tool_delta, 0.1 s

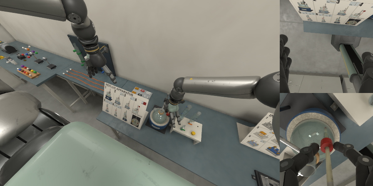R 213 643 329, -1 100 -5, 38 -4 -92, 24, tips 0 -22 145, 23 100 131, 0 20 147, -23 102 130. L -205 345 402, 0 100 0, 90 0 -43, 126, tips 0 76 145, 23 -74 147, 0 -74 147, -23 -74 147. Base. Camera 834, 0 77 64, 100 0 0

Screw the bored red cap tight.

R501501500500500501491t500505500i500503498m500495500r500501500 B500500500
